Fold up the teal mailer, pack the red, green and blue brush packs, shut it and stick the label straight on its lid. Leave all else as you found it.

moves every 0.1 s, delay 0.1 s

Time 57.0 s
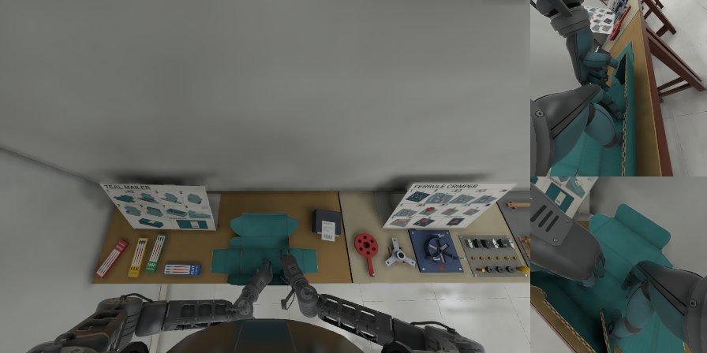C568 R519729228486599500475496597025t516519606i516575607m506543574r490540566e607633188 L495730226484591539413506450026t514473624i521433625m504430625r488430622e404640205 E500569

R506483501 Lt504523502i502487503
R513471506t500499500
R517467507500499500500 Lt506519501i503487502
R524470507503494499500e531476510
R531477508506489497500t499500500e533472514 Lt506518501i503486502
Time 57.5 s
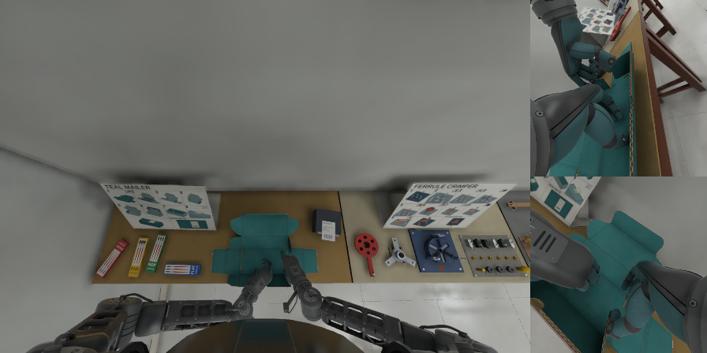C568 R525717230487599501473495596026t517519606i516575607m506543574r490540566e617625190 L495730226484591539413506451031t513477624i521433625m504430625r488430622e404640205 E500569

R534487509508485495500 Li503486502
R533496508508483495500 Lt507517501i503485502
R531502507509482495500 Lt507516501i504485502
R528502505508483496500 Lt507515501i504485502
R517501503505490497500 Li504484501
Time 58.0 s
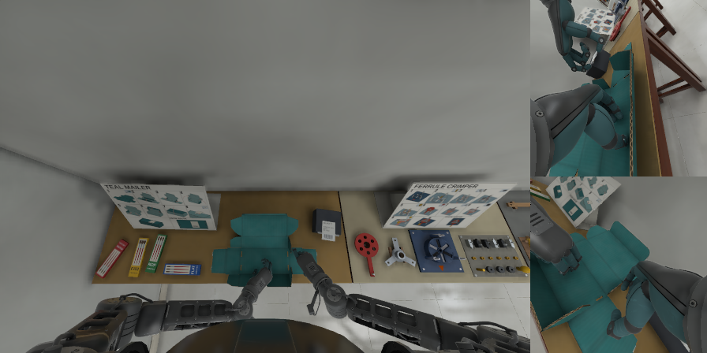C568 R542714234493599512446486583026t516519606i516575607m506543574r490540566e629613195 L495730226484591539413506451032t513478624i521432625m504430625r488430622e404640205 E500569

R507501501502496499500 Lt507514501
Li504484502
Lt507514501
Li503485502
hold
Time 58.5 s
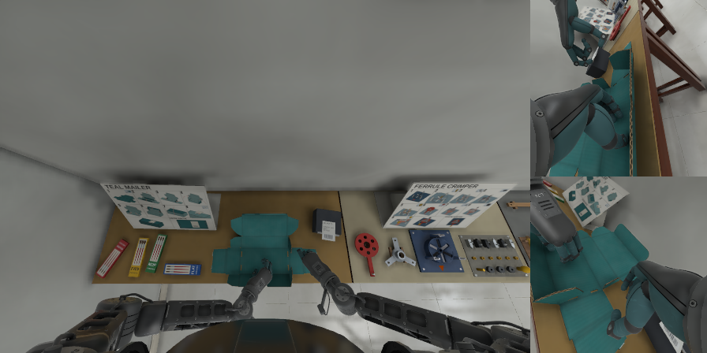C568 R544714234493599514443485581026t516519606i516575607m506543574r490540566e630612196 L495730226484591539413506450031t513477624i521431625m504430625r488430622e404640205 E500569

Lt508513502
R499500501
Lt508512502
hold
Lt508512502i503485503
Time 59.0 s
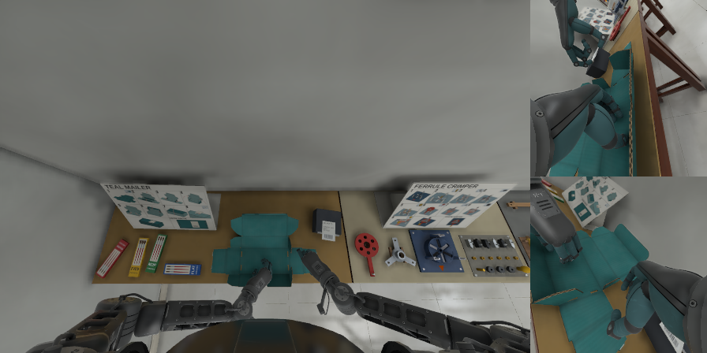C568 R543714235493599514443485581026t516519606i516575607m506543574r490540566e630612196 L495730225484591539413506451031t513476624i521430625m504430625r488430622e403640205 E500569

hold
hold
R501500500 Lt509511501
R503503500501498499500e501500505
R506508500503495498500e502500510
R512514501505491497500e502500516 L492516502
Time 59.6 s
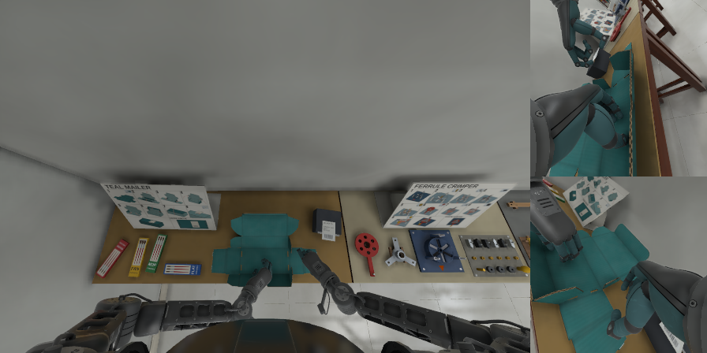C568 R545716235494599516439484578026t516519606i516575607m506543574r490540566e630612198 L495730225485591539413507451031t513477624i521431626m504430625r488430622e403640205 E500569

R518518501505489496500e503498519 Lt509510501i504483501
R523520501505487495500e503496521
R527521501505486494500e503495522
R529520501504486494500e503495520 Lt509509501
R527516501503488495500e503495516 L493516502
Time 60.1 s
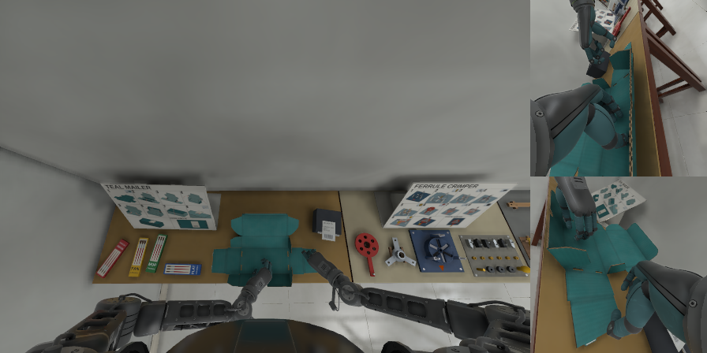C568 R556725236498597523424483562026t516519606i516575607m506543574r490540566e631610208 L494730225484591539413506451032t514476624i521430625m504430625r488430622e403640205 E500569

R520510500502492496500e503496511 Lt509509502i503485502
R511505500501496498500
Li503486502
R501500500 Lt509509501
Li502487501
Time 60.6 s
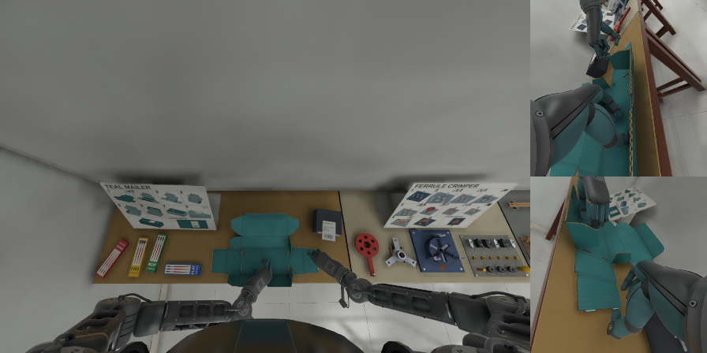C569 R563727236499597525418485556026t516519606i516575607m506543574r490540566e634609212 L497729226484591539413506450031t514476624i521429625m504430625r488430622e405640205 E500569

hold
hold
Lt509508502i502487502
R501500500
L493516502i502488502
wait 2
R501506500 Lt509508501i502489502
R501513499
R500517498
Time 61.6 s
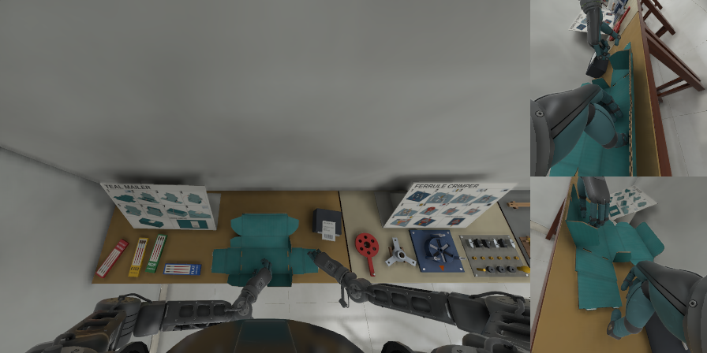C569 R563729236499597525418485556026t516519606i516575607m506543574r490540566e633610212 L497729226484591539413506450031t514476624i521430626m504430625r488430622e405640205 E500569

R500515498 Li503489502
R499510499 Lt509507501
R497505500
R493501500
R489500500 Lt509506501
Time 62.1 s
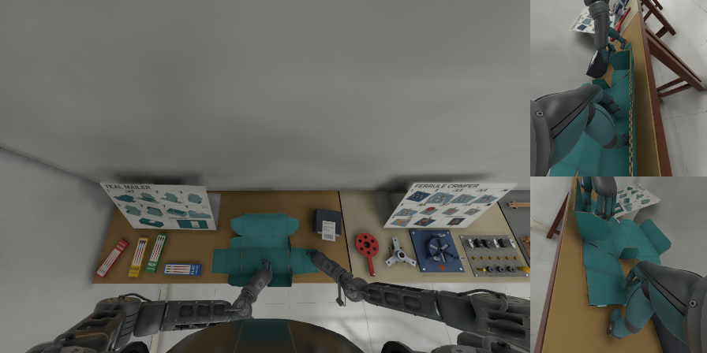C569 R562734236499597525418485556026t516519606i516575607m506543574r490540566e631614212 L497729226484591539413506450031t514477624i521430626m504430625r488430622e405640205 E500569

R485500500
R486500500
R488500501500499500500 Lt509505501
Rt504502500
R492500502500500501500 Lt509503501
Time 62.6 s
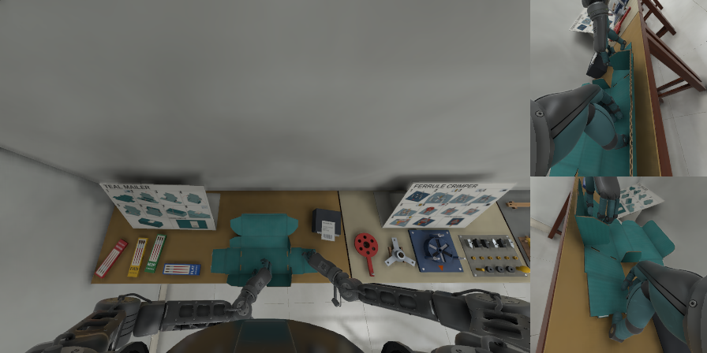C569 R559734235500597524417487555028t512516607i516575607m506543574r490540566e630615211 L497730226484591539413506450032t513478624i521431626m504430625r488430622e405640205 E500569

Rt506504499 Li503487501
Rt506504498 Lt510502501
R492498501500500503500t507505498
R492494501500500505500 Lt510502501
R491490501500499507500t507506497
R489487500501499509500
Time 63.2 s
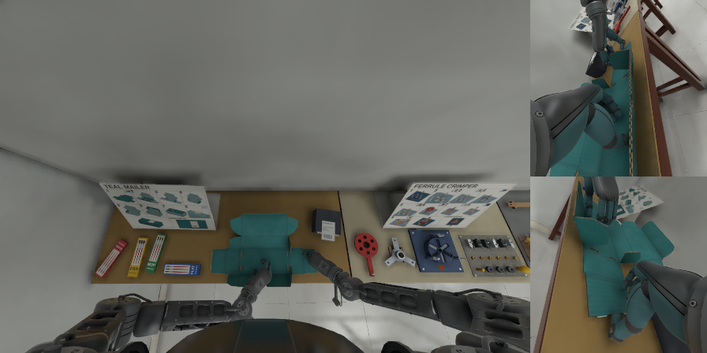C569 R559732236497597524418484554029t514516608i516575607m506543574r490540566e631614212 L496730226483591539414505450032t514477624i521430625m504430625r488430622e405640204 E500569

R487486499500498511500t507507496 Lt510502501i503489502
R485485499500498512500 Lt510501501
R482484500500498513500t508507495
R479483499500498514500t508507495 L491515501t510500501
R480484500500499512500t506504497
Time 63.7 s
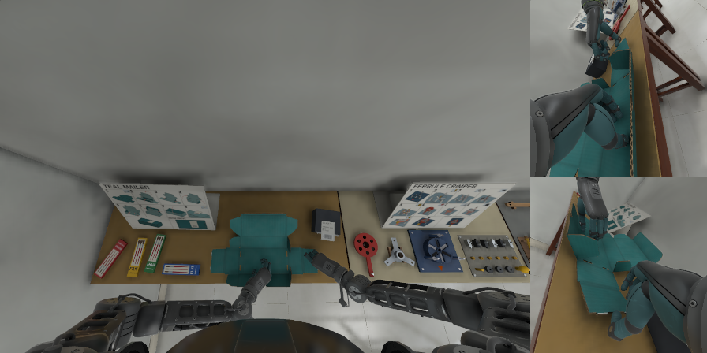C569 R557727233481595524419471551024t516520605i516575607m506543574r490540566e634611211 L497731224483591539413505450032t513478625i521431625m504430625r488430622e405641203 E500569

R479486500500499510500 Lt510499501i503488503
R493491500500500506500t501499500
R514496500500500501500t499498501 Li503491502
R524506500500501497500t498497501 Lt510502500
R525516501500501496500t498497502 Li503491501
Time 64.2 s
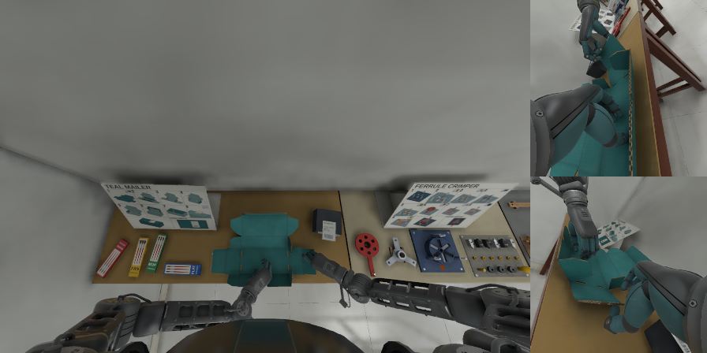C569 R554721235470593523422462550022t521522604i516575607m506543574r490540566e634608215 L496729225484591539413506450030t514475625i521429626m504430625r488430622e405640204 E500569

R519524500500501496500t497497501
R512525501t497498501 L494515502i503491501
R506520500500501498500 Li503492501
Rt498499501
R502503500
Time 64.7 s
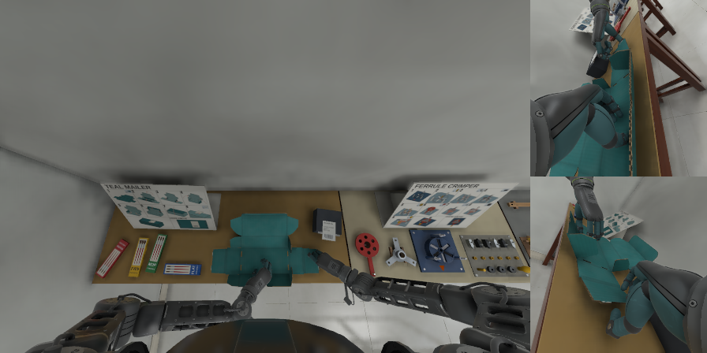C569 R561731235475594524421466551026t517519606i516575607m506543574r490540566e631613216 L496729226484591539413506450031t514475624i521429626m504430625r488430622e405640205 E500569

R502500500 L495516502i502493501
hold
Lt509501500i502494502
hold
hold
